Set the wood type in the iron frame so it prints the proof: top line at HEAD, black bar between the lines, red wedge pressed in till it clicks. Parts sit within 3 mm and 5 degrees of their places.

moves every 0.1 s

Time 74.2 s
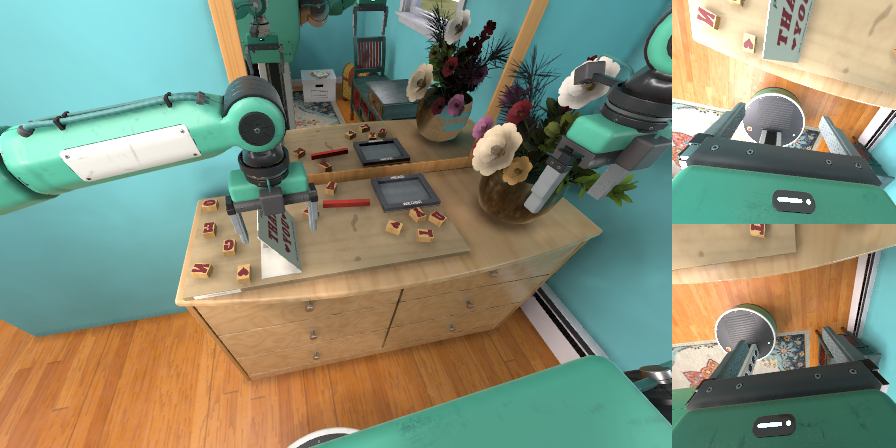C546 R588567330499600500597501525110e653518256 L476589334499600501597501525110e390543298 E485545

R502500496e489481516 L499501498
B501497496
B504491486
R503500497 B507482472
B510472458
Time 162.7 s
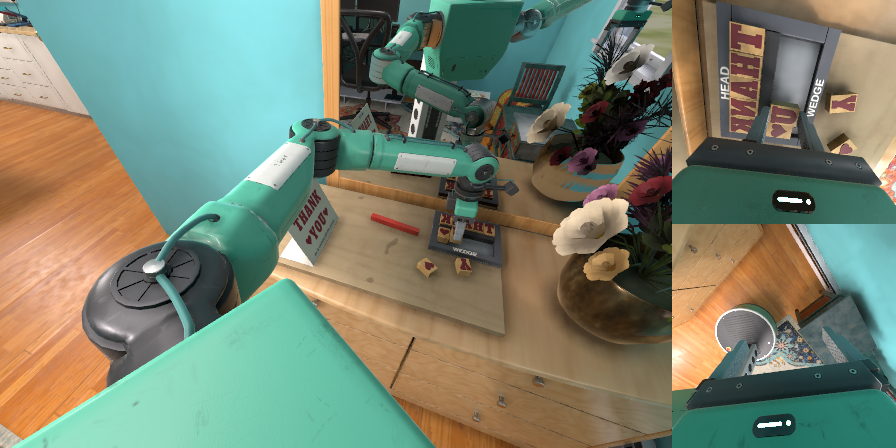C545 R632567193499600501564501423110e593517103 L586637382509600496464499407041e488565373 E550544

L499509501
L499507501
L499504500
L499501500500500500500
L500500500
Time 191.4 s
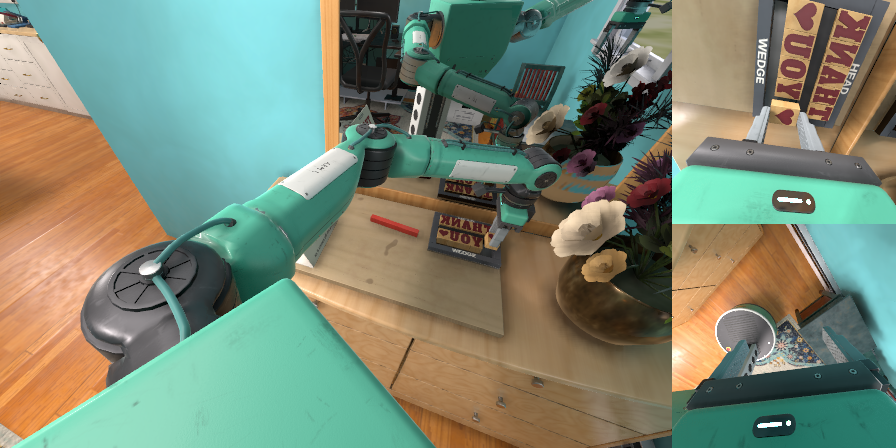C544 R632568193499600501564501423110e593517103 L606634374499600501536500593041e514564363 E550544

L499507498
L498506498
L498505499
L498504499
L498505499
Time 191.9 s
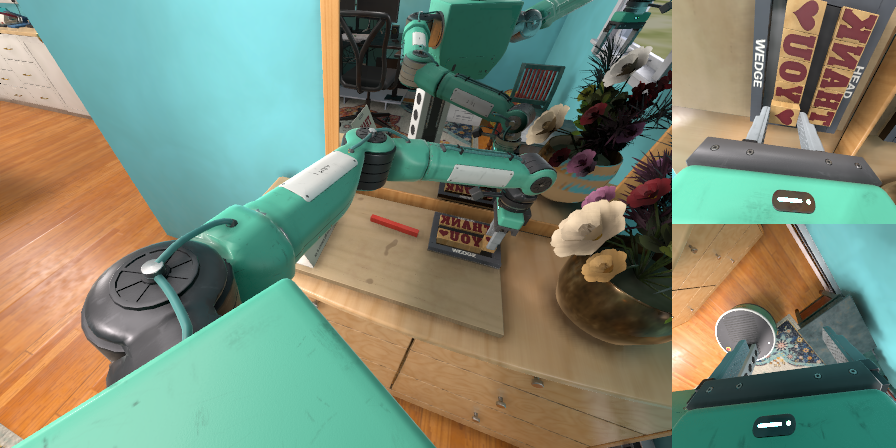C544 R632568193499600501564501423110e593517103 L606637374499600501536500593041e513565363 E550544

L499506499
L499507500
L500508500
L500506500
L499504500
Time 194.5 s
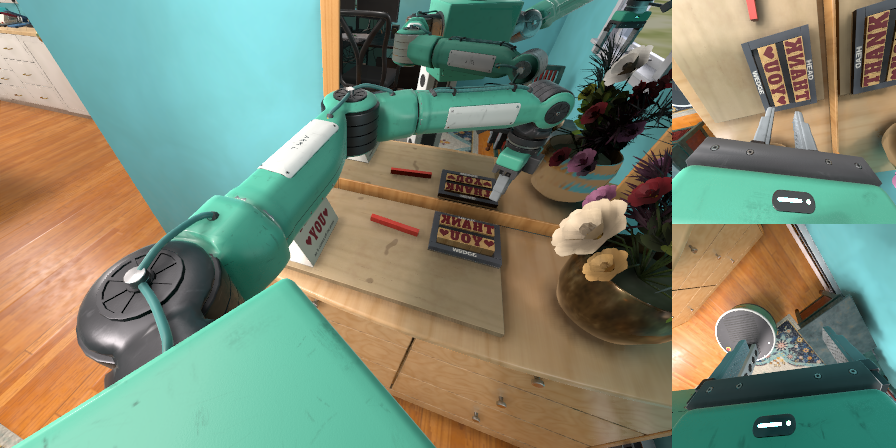C544 R632568193499600501564501423110e593517103 L598602383500600500576500565028e504548368 E550544

L473499520500546500500
L473500518500547500500
L472501517501548500500e482505507
L472500515501547500500e482503506
L471500513500547500500e483505506
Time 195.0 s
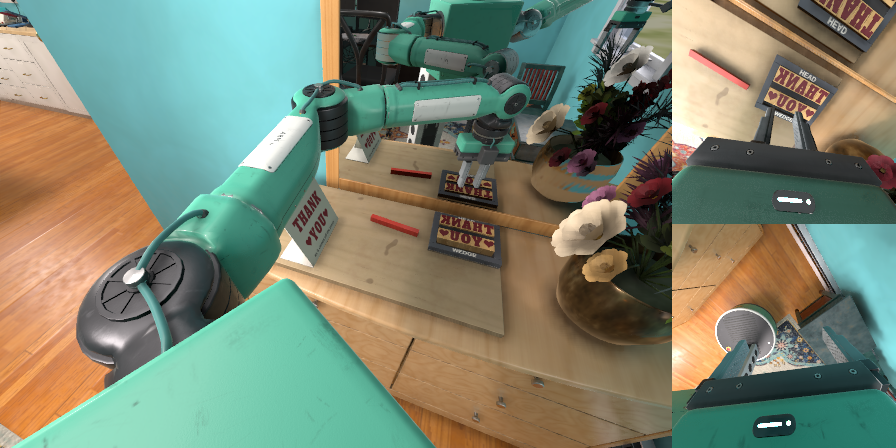C544 R632568193499600501564501423110e593517103 L584602394500600500599500484028e491549372 E550544

L470500510500547501500e480508505
L469500508500547500500e478505505
L468501505500547500500
L468501503500546500500
L467504501500547500500
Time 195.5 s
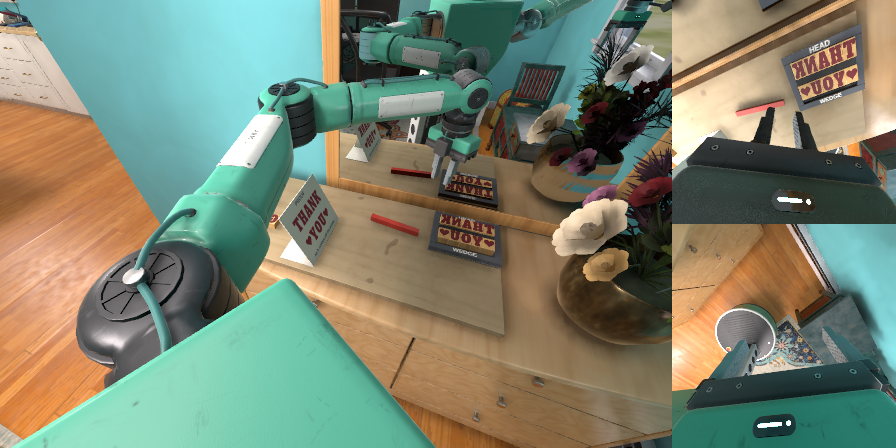C545 R632568193499600501564501423110e593517103 L568602399500600500553500415028e475550376 E550544

L466516499500547500500e474512503
L465530498500546500500e474513502
L468545497500543500500
L471554497500539500500
L476552496500531500500
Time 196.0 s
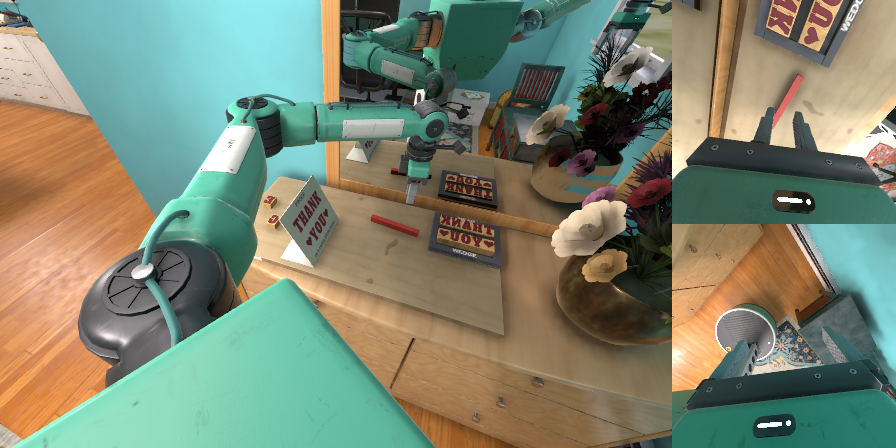C544 R632568193499600501564501423110e594517103 L551621399500600500476500403028e459557377 E550544

L482543497501523500500
L489529497501515500500
L494518497500509500500
L497508498
L499503498500501500500
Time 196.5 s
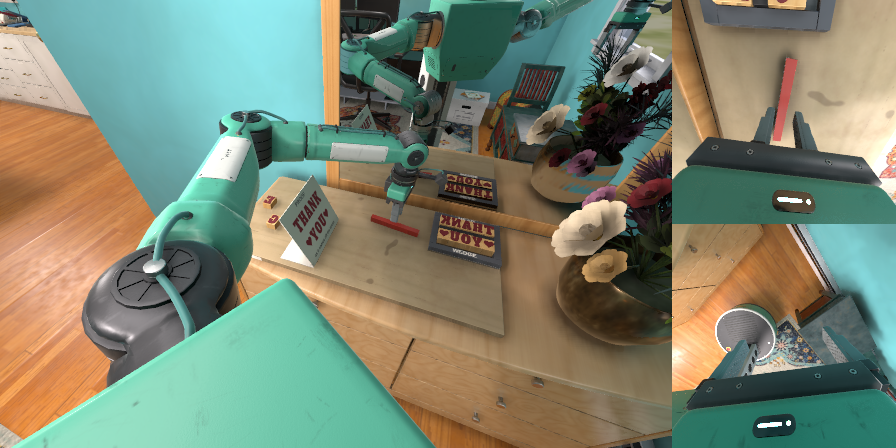C545 R632568193499600501564501423110e594517103 L545635398499600500452500412028e454563376 E550544

hold
L500500498
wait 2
L500501499
L501504499
L501508499
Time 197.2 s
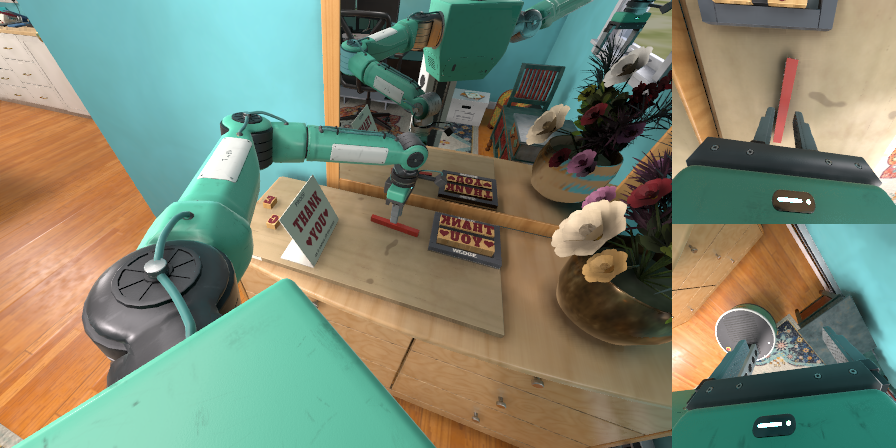C544 R632568193499600501564501423110e594517103 L546637398499600500452500412028e455563376 E550544

L500512499e510506500
L500514499e510507500
L500513499e509506500
L500509499
L500503499
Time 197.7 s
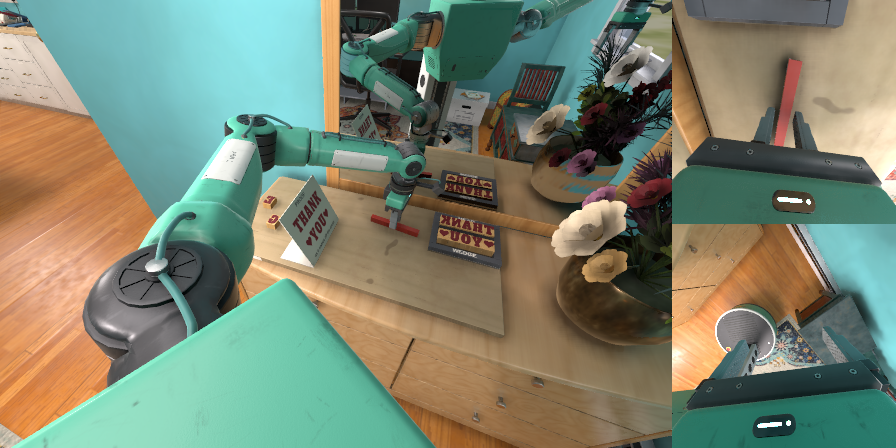C545 R632568193499600501564501423110e594517103 L546643399499600500452500412028e456564376 E550544

hold
hold
L500500498500500500481
hold
hold
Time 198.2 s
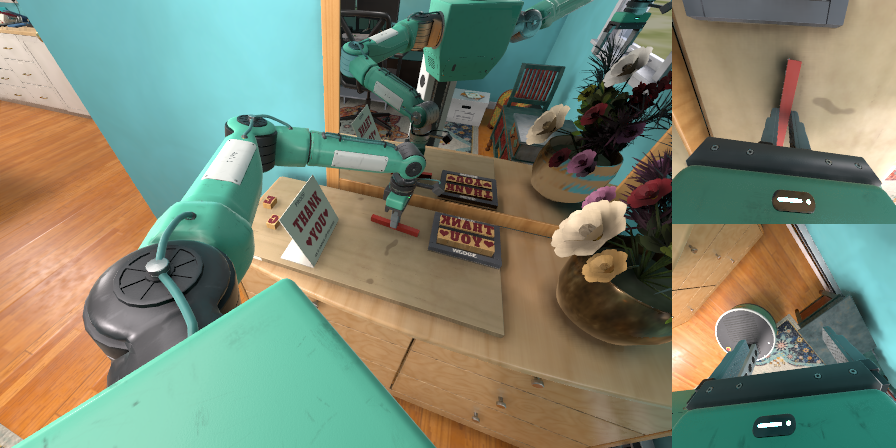C545 R632568193499600501564501423110e594517103 L546643398499600500452500412015e456564376 E550544

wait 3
L499493498
L500486498
L501479498
L503475497500499500500
L511477492
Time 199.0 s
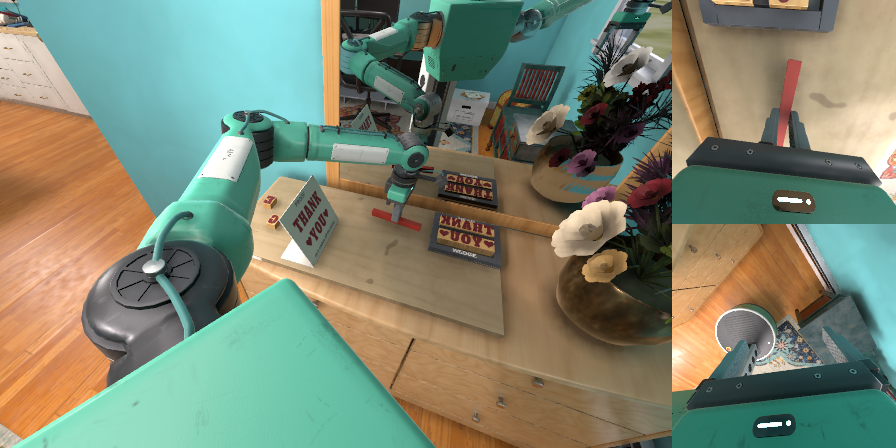C545 R632568193499600501564501423110e594517103 L546635398500600500452500412015e455562376 E550544

L521483485500498500500
L535491478500497501500
L546497472500496501500e548504499
L553500468500496500500e555503497
L553500468500496500500
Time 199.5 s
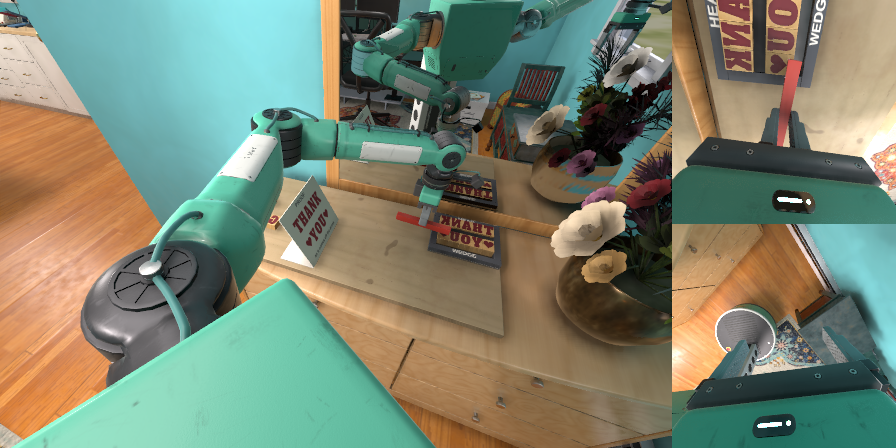C544 R632568193499600501564501423110e594517103 L565631387499600500457499410015e472561376 E550544

L550500469500496500500
L545501472500496499500
L535504478501497499500
L526505483501498500500
R499501495 L517504489500499500500
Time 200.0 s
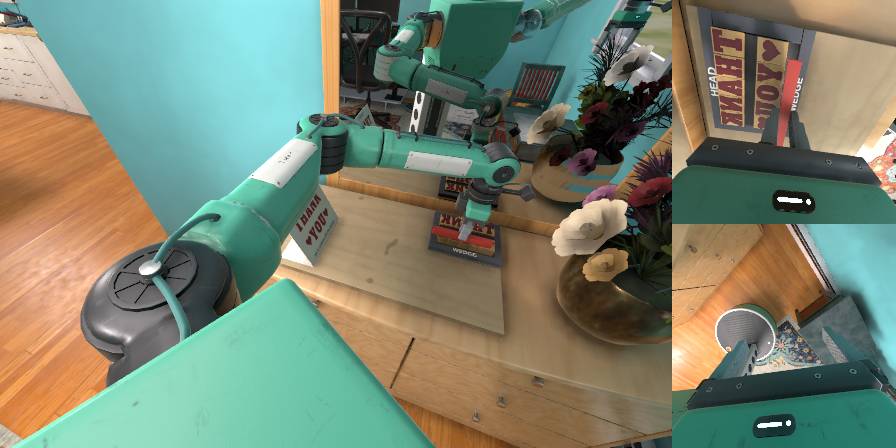C544 R632568193499600501564501423110e593517103 L587631374499600500463500407015e493563372 E550544

L509503493
L504502496
L501501498500499500500
hold
hold
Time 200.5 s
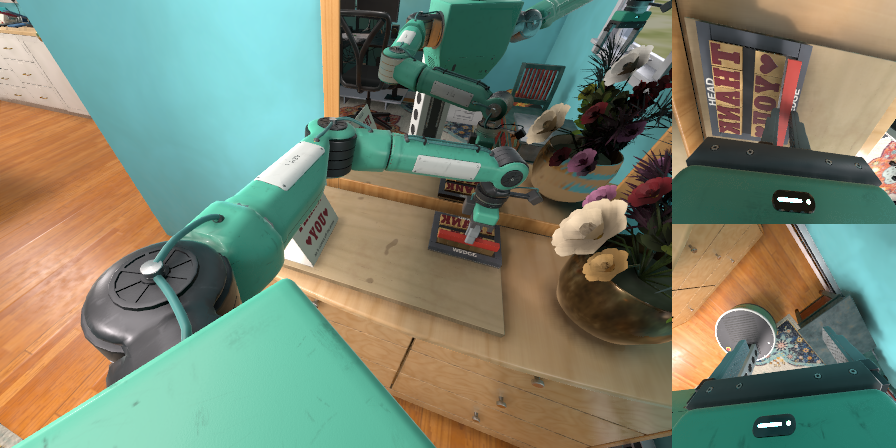C544 R632568193499600501564501423110e593517103 L589632373499600499464499407015e496564371 E550544

hold
L500502498
L501504498501500500500
L502506498
L502508499e507506496
L501509499e506507496
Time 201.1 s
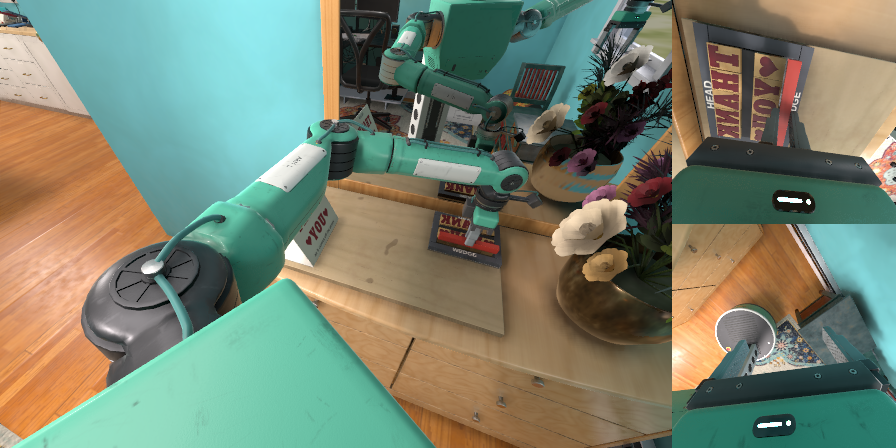C545 R632568193499600501564501423110e593517103 L590635373499600500464500407015e497565370 E550544

L500508499e505507497
L499508499
L500506499
L500504498
L500504498
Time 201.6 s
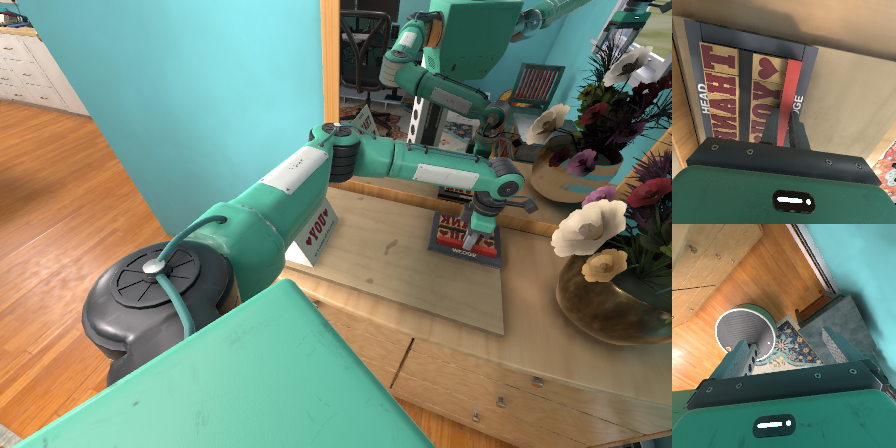C544 R632568193499600501564501423110e593517103 L590639373499600500464500407015e498566370 E550544

hold
hold
hold
L500500498500500500510
L500500498500500499506
hold
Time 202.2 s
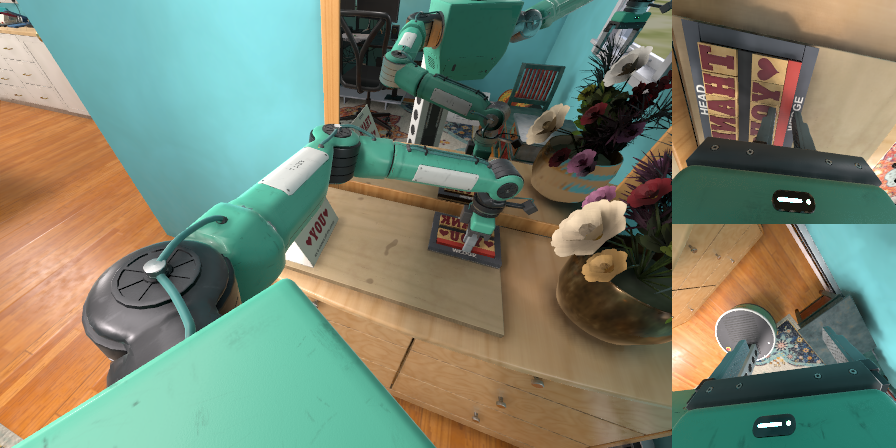C544 R632568193499600501564501423110e593517103 L591640373499600500464500407021e498567370 E550544

L499499499
hold
hold
hold
L498500495
L497499492
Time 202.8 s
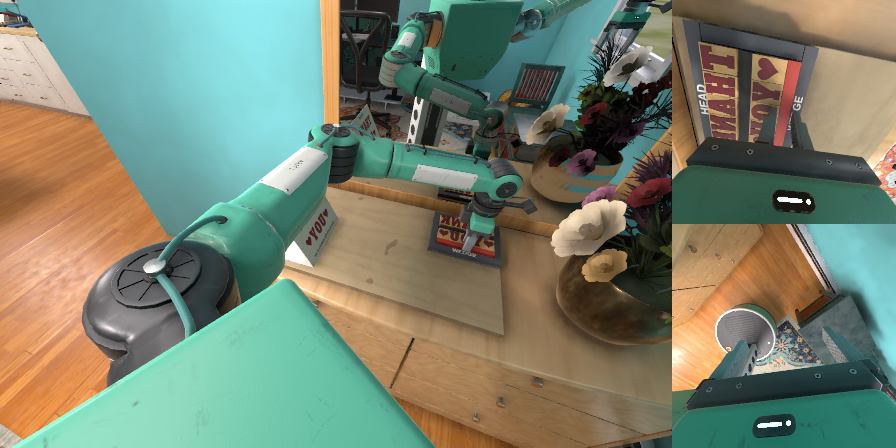C544 R632568193499600501564501423110e593517103 L590639373500600500464500407021e497567370 E550544

L496499490
L496500490
L497502493
L499504496500500501500
L499504498
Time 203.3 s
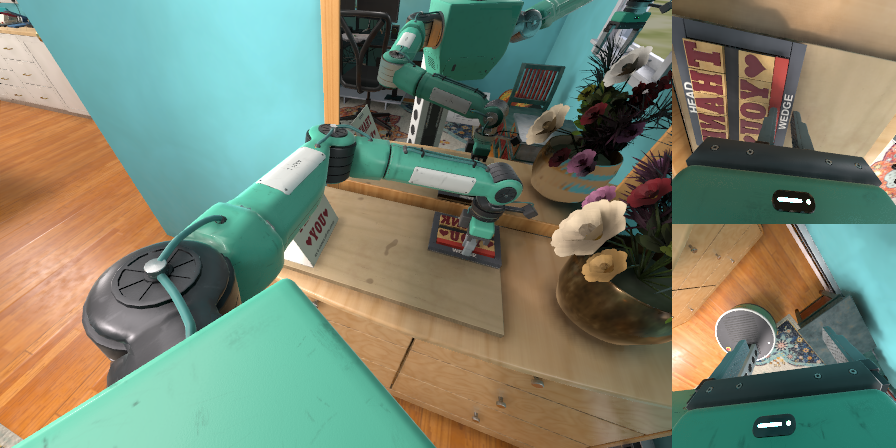C544 R632568193499600501564501423110e593517103 L589640370499600500464500407021e496567371 E550544

hold
L499503498
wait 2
L499504498
L499506498
L499508498
L499510498
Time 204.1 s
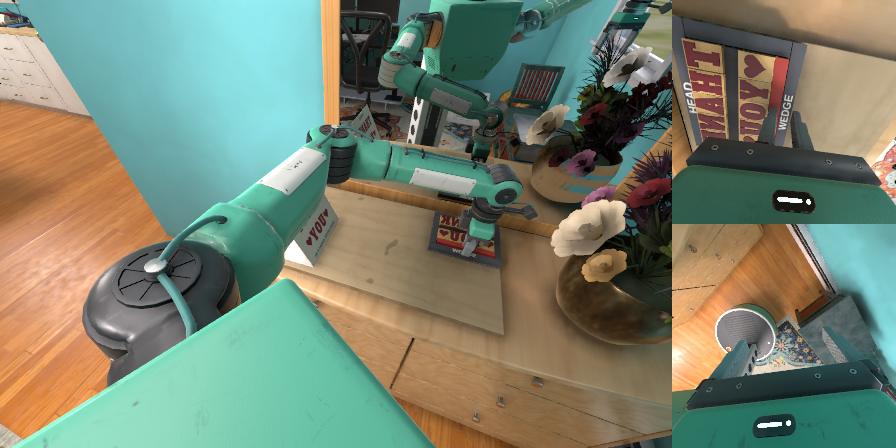C544 R632568193499600501564501423110e594517103 L589640370500600501464501407021e496567371 E550544

L499512498
L499514498
L499516498
L499517498
hold
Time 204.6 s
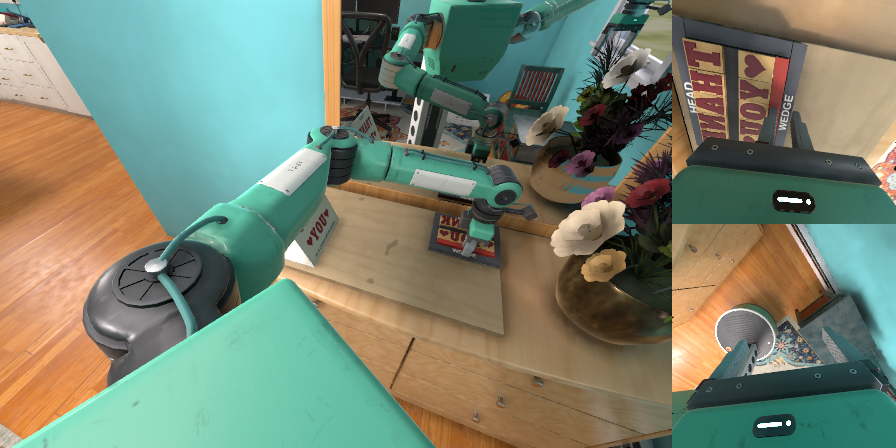C544 R632568193499600501564501423110e595517104 L590640371500600502464502407021e497568371 E550544

hold
L499511498
L499503498
L499490498e501496500
L499475497
L497461491
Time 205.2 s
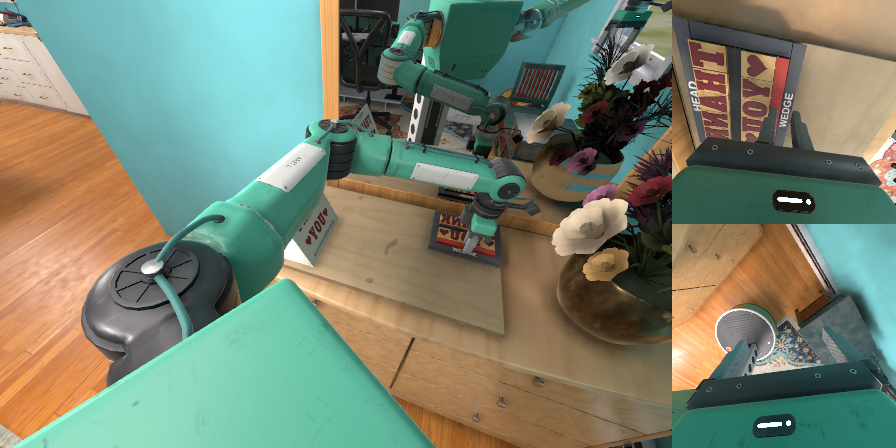C545 R632568193499600501564501423110e593517103 L589635369499600500464500407021e496564371 E550544

L494457485500500500539
L492460479
L491466475
L492474477
L494483482e499493501
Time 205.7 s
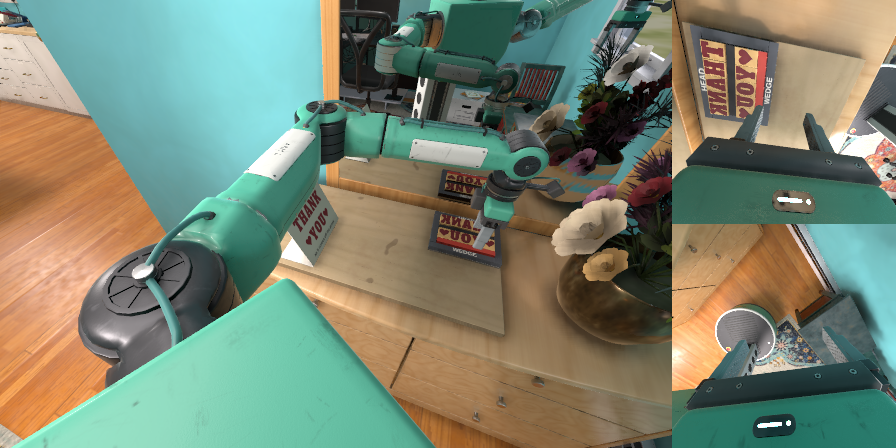C544 R632568193499600501564501423110e593517103 L585616360499600501464500407060e492556373 E550544

L497492490
L499497495
hold
hold
hold
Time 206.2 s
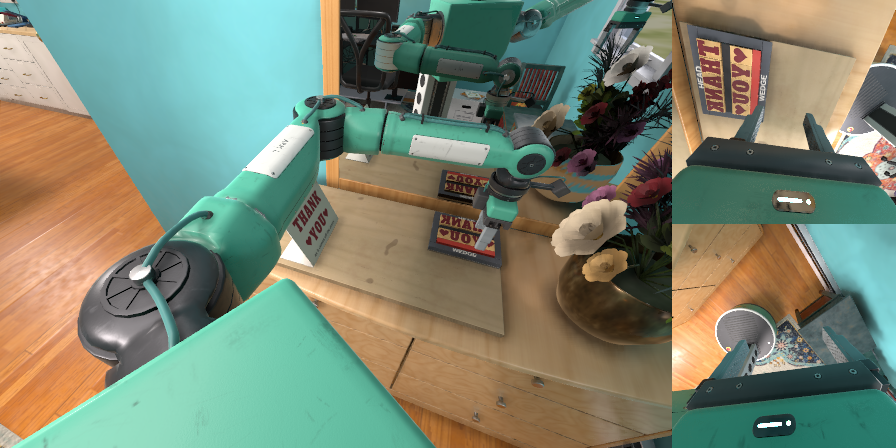C544 R632568193499600501564501423110e593517103 L584614358499600500464500407060e492554372 E550544

hold
hold
hold
hold
hold
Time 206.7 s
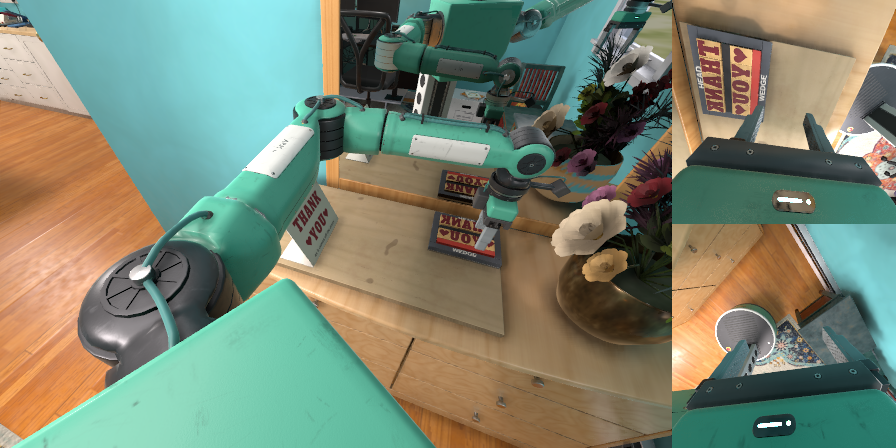C544 R632568193499600501564501423110e593517103 L584614358499600500464500407060e492554372 E550544

done
